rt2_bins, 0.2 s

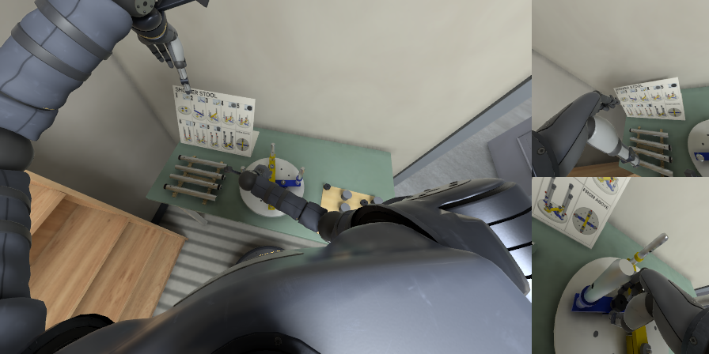R 480 -123 72, 1 0 -100, 71 -70 0, 21, tips 15 22 124, 16 72 125, 6 44 73, -10 40 65, -21 39 57. L 603 25 539, 0 0 -100, -100 0 0, 96, tips 15 12 123, 21 -106 124, 4 -106 125, -13 -107 122, -28 -104 102. Base. Head -20 62. Camera 111 -22 819, 44 -16 -88, -34 -94 0

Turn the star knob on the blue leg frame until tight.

0 126 125 128 127 129 149 199 128 128 128 128 128 128 128 128 128 128 128 128 128 128 129 128 128 128 128 128 128 0 128 128 128 128 128 128 128 128 128 128 128 128 128 128 128 128 128 128 128 128
